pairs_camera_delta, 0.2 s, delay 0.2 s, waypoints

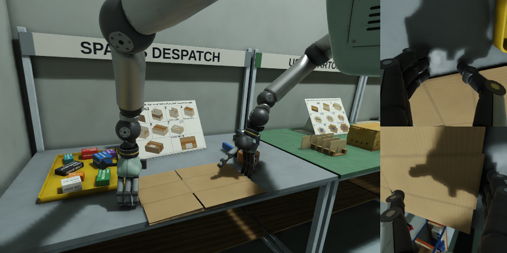R 184 174 855, -41 91 7, 82 34 47, 126, tips 0 -76 145, 23 74 147, 0 74 147, -23 74 147. L -199 234 697, -3 97 24, -9 -25 97, 44, tips 0 31 145, 23 -31 147, 0 -31 147, -23 -30 147. Base. Camera 1247, 3 -97 -25

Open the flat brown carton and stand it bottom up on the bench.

R: position x=-1 y=-6 z=-2 rotation rx=-2.2 ry=-1.3 rz=+5.1 thumb thumb_x=+0 thumb_y=+0 thumb_z=+0 index index_x=+0 index_y=+0 index_z=+0 middle middle_x=+0 middle_y=+0 middle_z=+0 ring ring_x=+0 ring_y=+0 ring_z=+0 | L: position x=+3 y=+1 z=+2 grip=+5 thumb thumb_x=+0 thumb_y=+4 thumb_z=+0 index index_x=+0 index_y=-1 index_z=+0 middle middle_x=+0 middle_y=-1 middle_z=+1 ring ring_x=+0 ring_y=-1 ring_z=+1 | base forward=+0 left=+0 turn_left=+0.0
